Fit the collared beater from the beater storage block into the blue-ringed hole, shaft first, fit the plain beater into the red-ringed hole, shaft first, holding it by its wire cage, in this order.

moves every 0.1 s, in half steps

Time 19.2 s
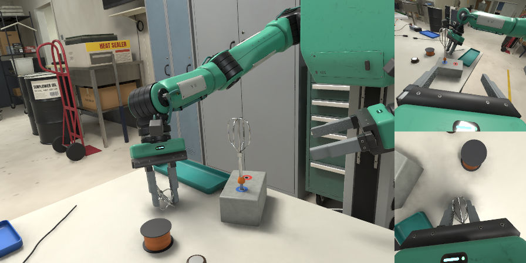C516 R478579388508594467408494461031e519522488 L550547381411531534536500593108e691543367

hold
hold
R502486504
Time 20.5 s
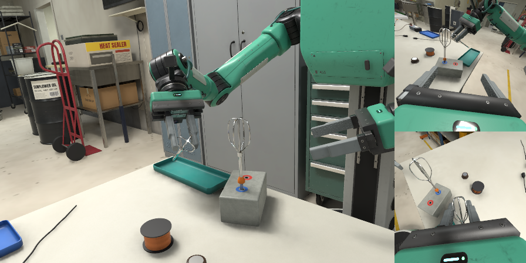C516 R490550391515568429405491471031e511542516 L550547382411531534536500593108e691543367

R551440516447506486500
R550440517447506486500
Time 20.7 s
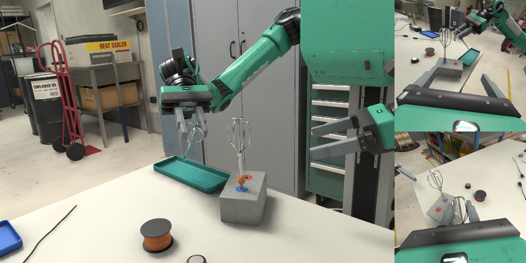C516 R497542393516549414403490477031e514549522 L550547382411531534536500593108e691543367

R550440517447508483500e552578533
R549440519447508483500e561576525
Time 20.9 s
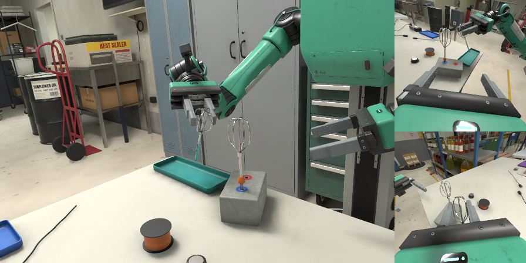C516 R502536395515532406402492481031e519557527 L550547382411531534536500593108e691543367

R547440520447508486500e566572518
R547440517447508486500
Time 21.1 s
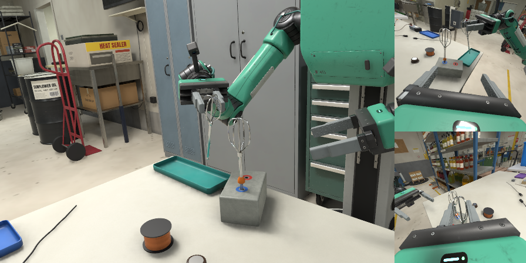C516 R506530397514513402401494485031e525565529 L550547382411531534536500593108e691543367

R548444513447508486500
R548456493453512488500
